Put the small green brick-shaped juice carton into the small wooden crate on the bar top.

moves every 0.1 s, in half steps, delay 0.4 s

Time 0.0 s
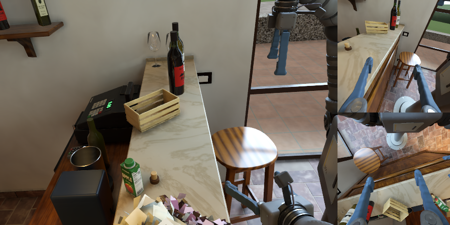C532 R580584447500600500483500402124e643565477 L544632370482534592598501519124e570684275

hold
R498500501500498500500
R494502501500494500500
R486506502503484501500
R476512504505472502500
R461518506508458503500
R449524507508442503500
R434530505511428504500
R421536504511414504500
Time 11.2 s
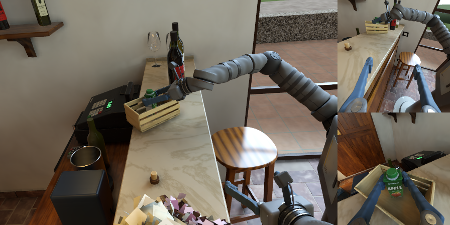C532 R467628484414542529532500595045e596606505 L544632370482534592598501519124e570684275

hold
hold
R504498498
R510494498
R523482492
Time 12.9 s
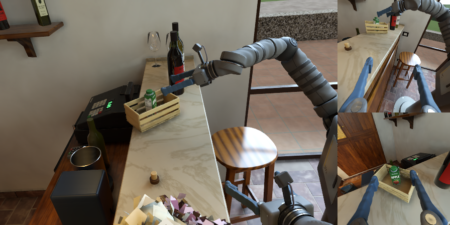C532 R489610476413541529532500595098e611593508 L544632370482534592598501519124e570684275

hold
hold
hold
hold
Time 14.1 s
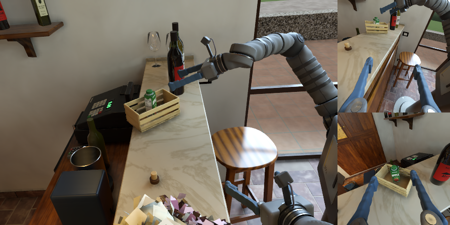C532 R496604474414542529532500595100e617588508 L544632370482534592598501519124e570684275

done
